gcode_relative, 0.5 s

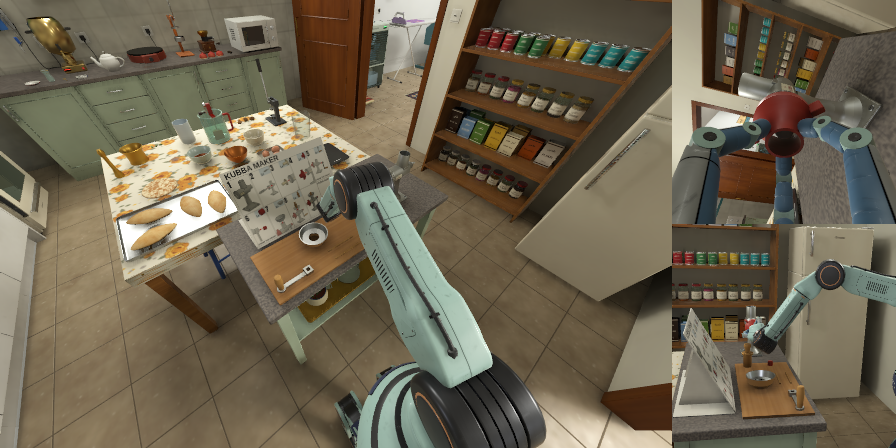R 619 -321 151, 23 -97 -5, 22 10 -97, 33, tips 0 -24 145, 21 12 145, -23 13 146. Base. Camera 42 173 731, 59 -31 -75, -47 -88 0

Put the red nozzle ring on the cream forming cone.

G91 G1 X2.2 Y-11.9 Z-0.1 A2.9 B-15.4 C-0.3 S18.7
M100 (middle) 0.3 -1.3 -1.0
